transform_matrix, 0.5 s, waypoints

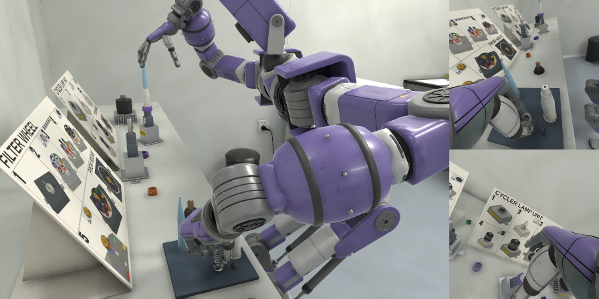R 454 -268 304, 0 0 -100, 100 0 0, 96, tips 15 -12 123, 21 106 124, 4 106 125, -13 107 122. L 305 398 42, -21 -20 -96, -71 71 0, 6, tips 15 -31 124, 15 -62 125, 7 -43 74, -10 -40 66. Base. Camera 335 871 423, -8 -93 -36, -100 9 0
right matrix: 0.000 1.000 0.001 0.454 1.000 0.000 0.000 -0.268 0.000 0.001 -1.000 0.304; gripper: 0.096; thumb: 0.015 -0.012 0.123; index: 0.021 0.106 0.124; middle: 0.004 0.106 0.125; ring: -0.013 0.107 0.122
left matrix: -0.677 -0.705 -0.209 0.305 -0.675 0.709 -0.205 0.398 0.292 0.002 -0.956 0.042; gripper: 0.006; thumb: 0.015 -0.031 0.124; index: 0.015 -0.062 0.125; middle: 0.007 -0.043 0.074; ring: -0.010 -0.040 0.066
base: 0.000 0.000 0.000

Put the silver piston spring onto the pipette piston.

left matrix: -0.679 -0.706 -0.201 0.306 -0.675 0.708 -0.205 0.396 0.287 -0.004 -0.958 0.095; gripper: 0.000; thumb: 0.017 -0.042 0.121; index: 0.017 -0.051 0.122; middle: 0.007 -0.043 0.068; ring: -0.010 -0.041 0.060
